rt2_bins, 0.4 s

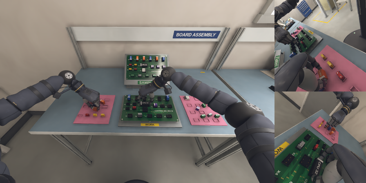R 550 20 48, -1 2 -100, -14 99 2, 31, tips 16 14 124, 15 76 126, 7 45 62, -10 43 56, -22 41 51. L 483 317 28, 0 0 -100, 12 99 0, 13, tips 15 -28 124, 15 -67 125, 6 -44 64, -10 -41 57, -22 -41 52. Base. Camera 133 11 516, 73 10 -67, 13 -99 0

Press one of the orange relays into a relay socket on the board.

0 128 128 129 128 128 128 158 129 116 129 127 139 129 128 128 128 128 128 128 128 128 128 131 122 156 128 128 140 255 128 128 128 128 128 128 128 127 127 127 127 127 128 127 128 128 128 128
